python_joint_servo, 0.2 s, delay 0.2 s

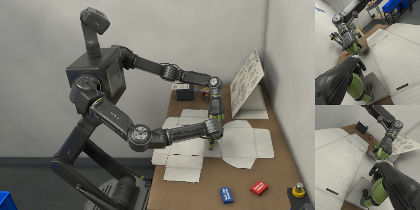R joints 60 24 -61 58 100 -68 -70, 562 -84 40, 0 14 -99, 4 99 14, 29, tips 16 16 107, 16 76 108, 6 43 74, -10 40 66, -21 39 60. L joints 58 21 -56 56 95 -71 -70, 563 70 41, 0 -14 -99, -3 99 -14, 28, tips 15 -17 107, 16 -76 108, 6 -43 75, -10 -40 66, -21 -39 60. Torso joints 386. Base. Camera 627 -1203 884, -23 85 -48, 97 20 -11
right.servo_j([1.041, 0.423, -1.058, 1.012, 1.752, -1.182, -1.216])
right.gripper.move(0.029)
right.move_thumb(0.016, 0.016, 0.107)
right.move_index(0.016, 0.076, 0.108)
right.move_middle(0.006, 0.043, 0.074)
right.move_ring(-0.010, 0.040, 0.066)
right.move_little(-0.021, 0.039, 0.060)
left.servo_j([1.014, 0.363, -0.969, 0.982, 1.666, -1.232, -1.213])
left.gripper.move(0.028)
left.move_thumb(0.015, -0.017, 0.107)
left.move_index(0.016, -0.076, 0.108)
left.move_middle(0.006, -0.043, 0.075)
left.move_ring(-0.010, -0.040, 0.066)
left.move_little(-0.021, -0.039, 0.060)
torso.move(0.386)
base.move(0.000, 0.000, 0.000)

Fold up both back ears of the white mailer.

right.servo_j([1.000, 0.384, -1.052, 0.923, 1.748, -1.158, -1.301])
right.move_thumb(0.016, 0.016, 0.106)
right.move_index(0.016, 0.077, 0.108)
right.move_ring(-0.010, 0.041, 0.066)
left.servo_j([0.991, 0.333, -0.998, 0.887, 1.693, -1.189, -1.306])
left.gripper.move(0.029)
left.move_thumb(0.016, -0.016, 0.107)
left.move_index(0.016, -0.077, 0.108)
left.move_ring(-0.010, -0.041, 0.066)
